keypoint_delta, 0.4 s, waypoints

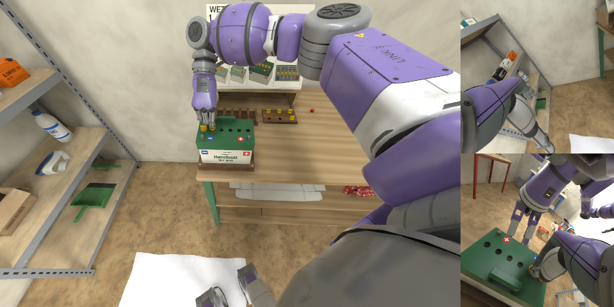R -57 342 372, 0 100 0, -5 0 -100, 0, tips 15 38 124, 16 54 125, 7 45 63, -10 43 55. L -480 276 -13, 0 100 0, 46 0 -89, 96, tips 15 12 123, 21 -106 124, 4 -106 125, -13 -107 122. Base. Head -27 53. Camera 1371, 0 80 60, 100 0 0

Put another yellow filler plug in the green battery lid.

R501505500500500500500500500t502512496i502487495m500500500r500499500 L500500500 E500500
